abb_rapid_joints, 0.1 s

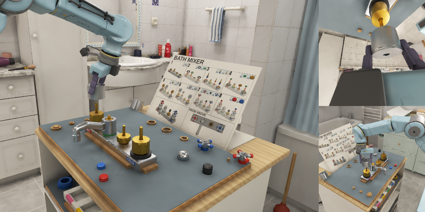R joints -23 37 -14 74 -3 97 25, 590 202 978, -21 27 -94, -78 -63 -1, 55. Torso joints 422. Base. Camera 188 -541 1179, 64 70 -30, 75 -66 4
MoveAbsJ [-23.0,37.2,-14.4,73.9,-2.7,96.8,25.4], vmax, fine, tool0;
g_MoveTo 54.8;
Set_torso [421.7];
Set_base [0.0,0.0,0.0];

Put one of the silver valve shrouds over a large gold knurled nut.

MoveAbsJ [-23.0,37.2,-14.2,74.7,-2.8,96.3,24.5], vmax, fine, tool0;
g_MoveTo 45.5;
Set_base [0.1,0.0,0.0];
